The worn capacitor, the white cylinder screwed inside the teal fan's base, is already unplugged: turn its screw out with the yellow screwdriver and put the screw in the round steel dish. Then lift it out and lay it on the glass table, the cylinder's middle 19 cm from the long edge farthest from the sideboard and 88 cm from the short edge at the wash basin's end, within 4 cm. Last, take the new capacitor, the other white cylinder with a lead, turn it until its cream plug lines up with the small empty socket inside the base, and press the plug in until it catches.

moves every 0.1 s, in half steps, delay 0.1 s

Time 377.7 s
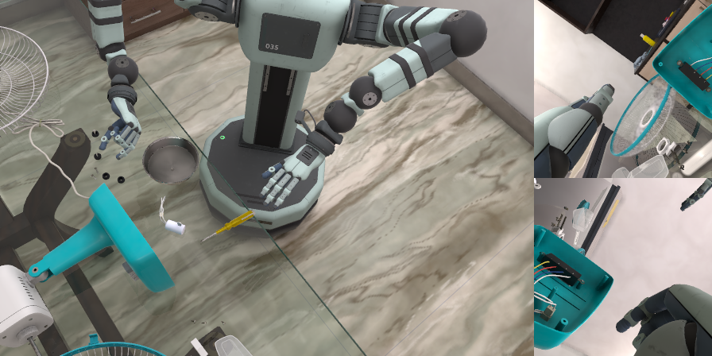C559 R440728396452531418580478445025t513513604i512565605m506537562r492534555e431660477 L535723373476590463559544568025t547413562i522380582m504371585r485379582e619657433

done
